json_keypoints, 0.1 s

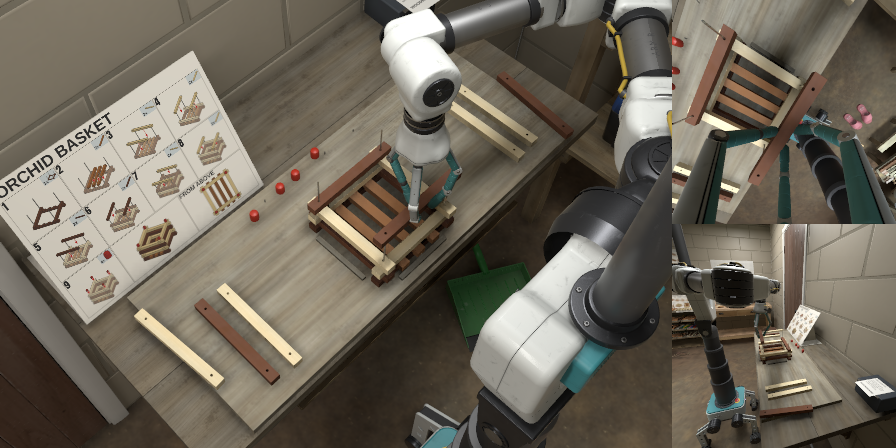R 337 -157 172, -8 2 -100, -100 -1 8, 26, tips 0 -16 198, 17 11 199, -18 11 201. Base. Camera -75 430 1264, 38 -36 -85, -70 -71 -1
{"arm": {"points": [346.9, -159.6, 291.7, 359.8, -156.4, 170.3, 314.2, -156.8, 174.1], "thumb": [0.0, -16.1, 198.2], "index": [17.4, 11.4, 199.5], "middle": [-17.7, 11.2, 200.6]}, "base": [0.0, 0.0, 0.000]}

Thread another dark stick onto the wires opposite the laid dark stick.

{"arm": {"points": [347.3, -160.1, 284.6, 352.7, -157.1, 163.8, 322.0, -157.3, 166.4], "thumb": [0.0, -0.3, 193.0], "index": [10.9, -1.2, 195.9], "middle": [-11.2, -2.2, 197.4]}, "base": [0.0, 0.1, 0.000]}
